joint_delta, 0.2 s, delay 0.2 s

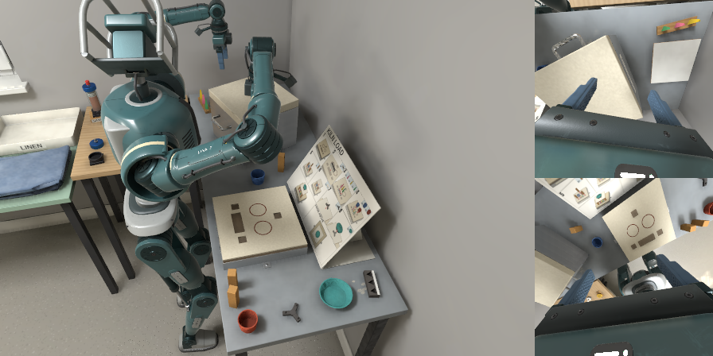R joints 123 26 -86 101 -54 101 -83, 351 -57 423, -3 1 -100, -28 -96 0, 110. L joints 36 112 -25 105 111 -95 -11, 307 510 338, 4 -2 -100, 27 96 -1, 90. Torso joints 477. Base. Camera 176 -957 1038, 16 71 -69, 98 -21 0

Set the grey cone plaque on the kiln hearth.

R525653464561520518593500 L603536272497488615224485 B500500500
